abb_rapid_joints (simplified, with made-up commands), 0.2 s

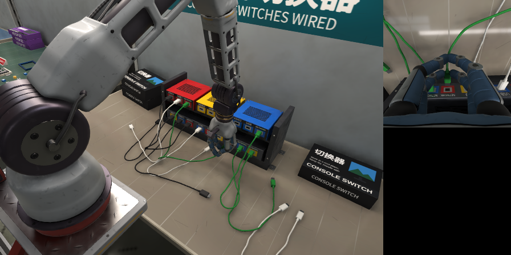R joints 11 52 111 1 17 -101, 682 -93 879, 1 0 -100, 2 100 0, 0, tips 18 -2 146, 18 7 147, -18 12 146, -18 -12 146. Torso joints 564. Base. Camera 66 -386 1481, 66 46 -59, 58 -81 2
MoveAbsJ [10.6,51.5,111.1,1.2,16.6,-100.8], v10, fine, tool0;
g_MoveTo 0.0;
Set_thumb [18.5,-1.9,146.1];
Set_index [18.4,6.8,147.4];
Set_middle [-18.4,11.7,146.1];
Set_ring [-18.4,-11.8,145.8];
Set_torso [564.4];
Set_base [0.0,0.0,0.0];

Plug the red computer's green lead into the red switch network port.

MoveAbsJ [10.3,53.9,107.0,0.9,18.1,-100.7], v150, fine, tool0;
Set_thumb [18.4,36.0,113.3];
Set_index [18.4,-45.8,94.4];
Set_middle [-18.4,-39.3,100.1];
Set_ring [-18.4,39.7,100.1];
